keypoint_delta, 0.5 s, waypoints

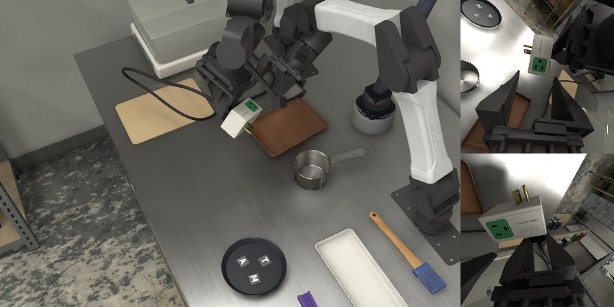R -56 852 793, -49 87 -10, -48 -37 -79, 24. L 24 852 830, -68 53 -51, -72 -36 59, 64. Camera 1030, -4 78 62, 100 5 0

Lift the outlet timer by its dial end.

R500500500495496492505504508 L466523482501503501501500500
